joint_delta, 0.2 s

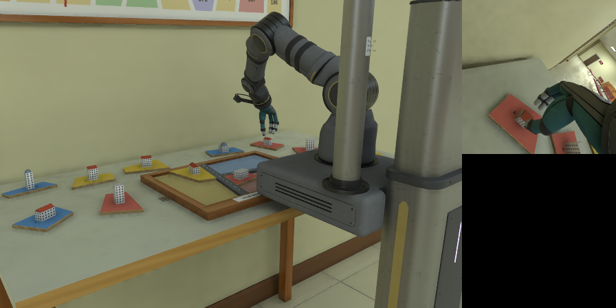R joints -17 54 -42 85 -3 36 73, 553 -199 56, 0 0 -100, 21 -98 0, 30, tips 12 18 104, 17 61 105, 3 61 105. Torso joints 538. Base. Camera -526 796 378, 76 -59 -27, -61 -79 0

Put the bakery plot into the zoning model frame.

R500516503499503489509499t500501500i500499500m500499500 B500500500
